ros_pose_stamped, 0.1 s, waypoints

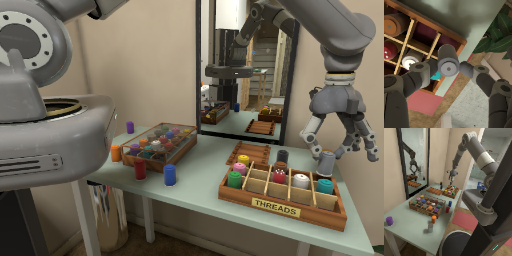R 696 25 129, 5 -1 -100, 97 -24 5, 30, tips 0 -27 176, 30 94 176, 0 27 178, -30 95 176. Base. Camera 222 -392 375, 23 92 -32, 97 -24 -1
pose: {position: {x: 0.6959, y: 0.0247, z: 0.1289}, orientation: {x: 0.786, y: 0.618, z: 0.017, w: 0.020}}
gripper: {position: 0.0304}
thumb: {thumb_x: 0.0000, thumb_y: -0.0271, thumb_z: 0.1756}
index: {index_x: 0.0303, index_y: 0.0945, index_z: 0.1762}
middle: {middle_x: 0.0000, middle_y: 0.0266, middle_z: 0.1778}
ring: {ring_x: -0.0303, ring_y: 0.0950, ring_z: 0.1765}
base: {forward: 0.0000, left: 0.0000, turn_left: 0.000}

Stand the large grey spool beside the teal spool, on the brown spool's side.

pose: {position: {x: 0.6952, y: 0.0262, z: 0.0981}, orientation: {x: 0.785, y: 0.619, z: 0.012, w: 0.018}}
gripper: {position: 0.0157}
thumb: {thumb_x: 0.0000, thumb_y: -0.0167, thumb_z: 0.1726}
index: {index_x: 0.0303, index_y: 0.0943, index_z: 0.1762}
middle: {middle_x: 0.0000, middle_y: 0.0097, middle_z: 0.1728}
ring: {ring_x: -0.0303, ring_y: 0.0949, ring_z: 0.1766}
